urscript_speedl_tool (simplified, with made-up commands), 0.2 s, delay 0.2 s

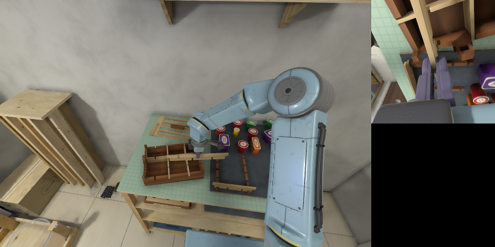R 56 601 438, 0 100 -1, -4 1 100, 5. Camera 739, 0 68 73, 100 0 0

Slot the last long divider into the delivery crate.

speedl(in_tool([0.195, -0.004, 0.043, 0.01, -0.02, -0.14]), a=5)
rq_move(255)
